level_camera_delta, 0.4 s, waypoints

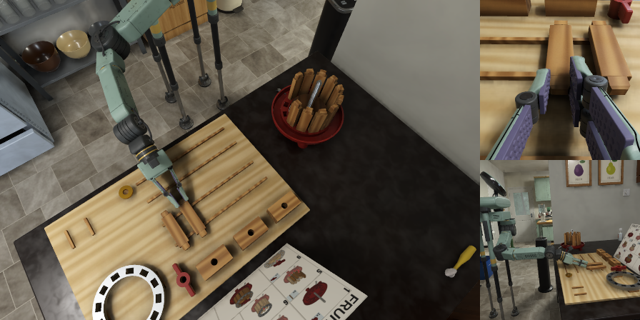R -177 750 210, 56 41 -72, -79 0 -61, 19. Base. Camera 1551, 0 91 41, 100 0 0

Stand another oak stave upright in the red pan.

R523458526507478507481 B500500500
